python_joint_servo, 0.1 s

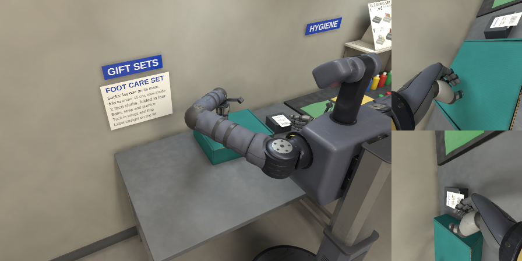R joints 68 75 -107 130 -12 -54 -130, 515 -281 959, 87 48 -5, 29 -61 -73, 29, tips 15 25 124, 21 68 126, 4 69 126, -12 69 122, -27 71 109. L joints 96 29 -107 79 91 -42 13, 648 72 987, -1 1 -100, -76 65 2, 18, tips 15 -32 124, 21 -65 125, 4 -65 125, -12 -63 122, -28 -65 109. Torso joints 719. Base. Camera -423 731 1809, 74 -33 -58, -43 -90 -3
right.servo_j([1.182, 1.309, -1.868, 2.260, -0.211, -0.948, -2.267])
right.gripper.move(0.029)
right.move_thumb(0.015, 0.025, 0.124)
right.move_index(0.021, 0.068, 0.126)
right.move_middle(0.004, 0.069, 0.126)
right.move_ring(-0.012, 0.069, 0.122)
right.move_little(-0.027, 0.071, 0.109)
left.servo_j([1.681, 0.501, -1.863, 1.387, 1.584, -0.735, 0.222])
left.gripper.move(0.018)
left.move_thumb(0.015, -0.032, 0.124)
left.move_index(0.021, -0.065, 0.125)
left.move_middle(0.004, -0.065, 0.125)
left.move_ring(-0.012, -0.063, 0.122)
left.move_little(-0.028, -0.065, 0.109)
torso.move(0.719)
base.move(0.000, 0.000, 0.000)

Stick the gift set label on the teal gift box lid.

right.servo_j([1.185, 1.278, -1.880, 2.266, -0.162, -1.012, -2.137])
right.gripper.move(0.030)
right.move_thumb(0.015, 0.024, 0.124)
right.move_index(0.021, 0.069, 0.126)
right.move_little(-0.027, 0.072, 0.109)
left.servo_j([1.665, 0.487, -1.837, 1.330, 1.646, -0.760, 0.110])
left.gripper.move(0.014)
left.move_thumb(0.015, -0.033, 0.124)
left.move_index(0.021, -0.062, 0.126)
left.move_middle(0.004, -0.061, 0.125)
left.move_ring(-0.012, -0.061, 0.122)
left.move_little(-0.027, -0.063, 0.109)
